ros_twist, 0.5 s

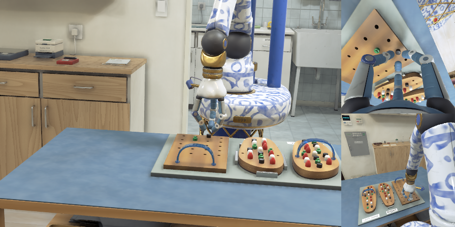R 406 -60 860, 1 0 -100, -38 93 -1, 21, tips 0 -18 147, 16 9 147, -16 9 147. Base. Camera 1938 19 1269, -96 -13 -24, -14 99 3

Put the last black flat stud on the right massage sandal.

twist: {linear: {x: 0.001, y: -0.001, z: -0.040}, angular: {x: 0.00, y: 0.00, z: 0.00}}
gripper: {position: 0.021}
thumb: {thumb_x: 0.000, thumb_y: 0.000, thumb_z: 0.000}
index: {index_x: 0.000, index_y: 0.000, index_z: 0.000}
middle: {middle_x: 0.000, middle_y: 0.000, middle_z: 0.000}
cmd_vel: {linear: {x: 0.000, y: 0.000}, angular: {z: 0.000}}
